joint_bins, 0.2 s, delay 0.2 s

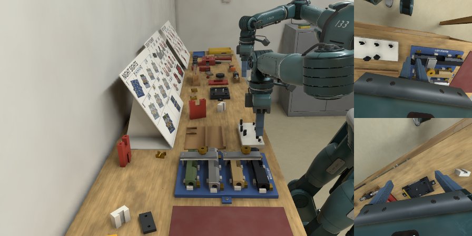R joints 116 72 -118 117 -85 83 -129, 390 -330 123, 0 0 -100, 15 99 0, 110. L joints 97 56 -103 129 -93 86 -105, 345 211 88, -1 7 -100, -3 100 7, 14. Torso joints 411. Base. Camera 387 1065 510, 22 -89 -41, -98 -21 -6

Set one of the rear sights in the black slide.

128 128 128 128 128 128 128 255 123 128 125 127 121 124 130 0 128 128 128 128
